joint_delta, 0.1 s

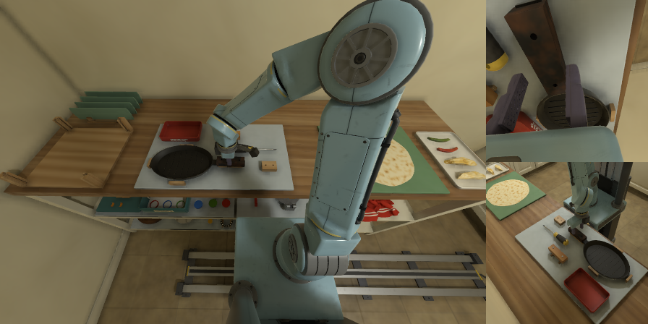R joints -1 21 46 126 -36 48 -38, 352 239 82, 0 1 -100, -100 1 0, 46. Torso joints 474. Camera 11 185 589, 55 0 -83, 1 -100 0

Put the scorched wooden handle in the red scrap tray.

R489512486511488475522497
